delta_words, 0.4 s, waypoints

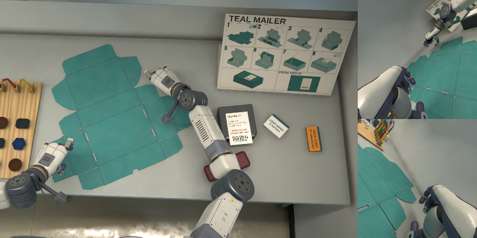R -82 1334 626, -25 88 40, -70 -45 56, 27, tips 16 17 106, 16 76 107, 6 43 74, -10 40 66, -22 39 60. L -349 1251 326, 11 96 26, -36 28 -89, 27, tips 16 -17 106, 16 -76 107, 6 -44 74, -10 -40 66, -21 -39 60. Base. Camera 2201, 0 94 34, 100 0 0

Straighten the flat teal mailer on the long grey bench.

R down 22 away 1 close 1t500500500i500500500m500500500r500500500l500500500 L right 7 down 92 near 15 tipaway 2 cw 2 tipright 1 close 1t500500500i500500500m500500500r500500500l500500500 B500500500
